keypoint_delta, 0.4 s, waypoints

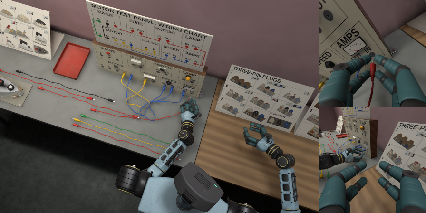R 463 1473 506, -57 30 77, 80 0 60, 22, tips 18 -19 131, 19 19 131, -19 19 131, -19 -20 131. L 204 1623 708, 15 22 96, 77 59 -26, 4, tips 19 10 131, 19 -10 131, -19 -12 132, -19 12 132. Base. Camera 1682, 2 92 39, 100 -2 0

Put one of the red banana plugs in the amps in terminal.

R500500500496500498503500503t500500500i500500500m500500500r500500500 L504498507499506500492500502t500500500i500500500m500519492r500481491 B500500500
